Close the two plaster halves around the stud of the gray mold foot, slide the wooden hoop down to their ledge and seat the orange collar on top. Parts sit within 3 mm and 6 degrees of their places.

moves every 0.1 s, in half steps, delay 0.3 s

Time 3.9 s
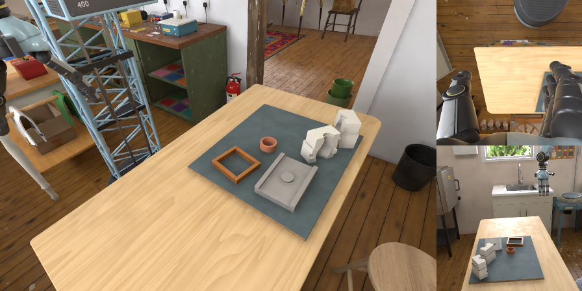C541 R402560362500600500568500573152t500408676i530590678m500590678r470590678e392392421

hold
B505500500
B519500500
B533500500
B540500500
B537500500
B524500500
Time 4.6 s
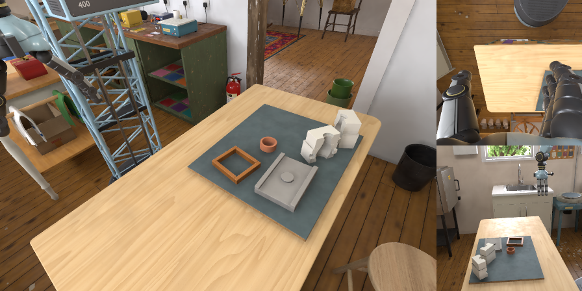C541 R406560359500600500569500573152t500408676i530590678m500590678r470590678e394392419

hold
hold
hold
hold
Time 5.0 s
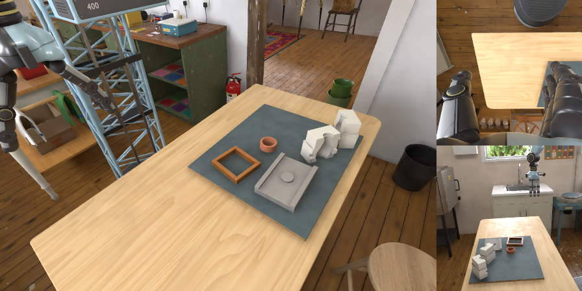C541 R416561349500600501569500573152t500408676i530590678m500590678r470590678e405392409

hold
hold
hold
hold
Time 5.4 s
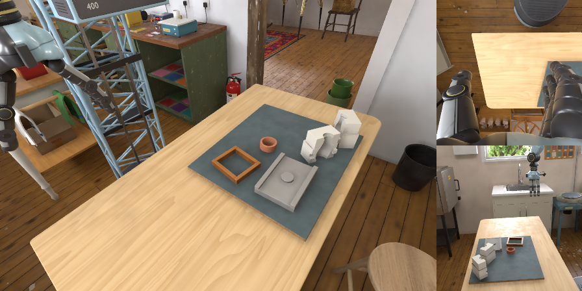C541 R416561349500600500569500573152t500408676i530590678m500590678r470590678e405392409

hold
Ri500502499r500502499
Ri500510495r500510495
Ri500520490r500520490
